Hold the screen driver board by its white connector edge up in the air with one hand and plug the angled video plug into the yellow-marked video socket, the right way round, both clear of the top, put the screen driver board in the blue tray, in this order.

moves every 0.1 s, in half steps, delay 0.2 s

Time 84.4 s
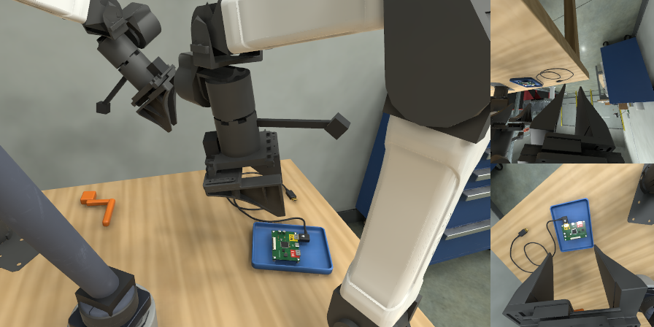C531 R522573356523597502501502400074 L468576416567574497522485597023

done
